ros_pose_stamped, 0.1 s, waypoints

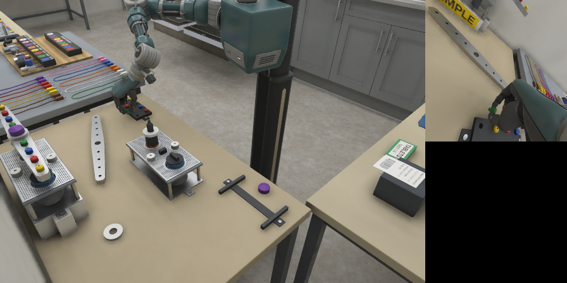R 491 -109 844, -2 -13 -99, 100 -7 -1, 4, tips 15 33 124, 16 60 126, 7 43 68, -10 41 61, -21 40 55. Base. Camera 666 937 1458, -36 -71 -60, -89 46 -1
pose: {position: {x: 0.4908, y: -0.1095, z: 0.8440}, orientation: {x: 0.729, y: 0.681, z: -0.052, w: 0.039}}
gripper: {position: 0.0037}
thumb: {thumb_x: 0.0151, thumb_y: 0.0328, thumb_z: 0.1244}
index: {index_x: 0.0161, index_y: 0.0597, index_z: 0.1258}
middle: {middle_x: 0.0066, middle_y: 0.0434, middle_z: 0.0684}
ring: {ring_x: -0.0097, ring_y: 0.0409, ring_z: 0.0608}
little: {little_x: -0.0213, little_y: 0.0405, little_z: 0.0546}
base: {forward: 0.0000, left: 0.0000, turn_left: 0.000}

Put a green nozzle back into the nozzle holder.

pose: {position: {x: 0.4823, y: -0.1071, z: 0.8446}, orientation: {x: 0.714, y: 0.684, z: -0.112, w: 0.096}}
gripper: {position: 0.0000}
thumb: {thumb_x: 0.0155, thumb_y: 0.0378, thumb_z: 0.1230}
index: {index_x: 0.0168, index_y: 0.0548, index_z: 0.1243}
middle: {middle_x: 0.0066, middle_y: 0.0433, middle_z: 0.0695}
ring: {ring_x: -0.0098, ring_y: 0.0411, ring_z: 0.0607}
little: {little_x: -0.0210, little_y: 0.0405, little_z: 0.0544}
base: {forward: -0.0001, left: -0.0002, turn_left: -0.001}
